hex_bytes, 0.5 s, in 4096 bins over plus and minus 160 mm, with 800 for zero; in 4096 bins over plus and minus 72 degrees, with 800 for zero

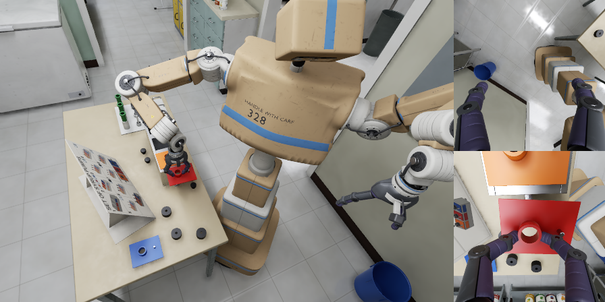R -128 919 598, 0 100 -1, 94 1 35, 27, tips 0 -22 146, 0 22 146. L 442 576 276, 0 100 0, -91 0 41, 126, tips 0 75 146, 0 -74 147. Base. Camera 1093, 8 78 63, 100 -10 0

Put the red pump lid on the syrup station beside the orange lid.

D4175568A8077F97C8E758008008008008008007F98087FC800800800000800800800800800800800800800
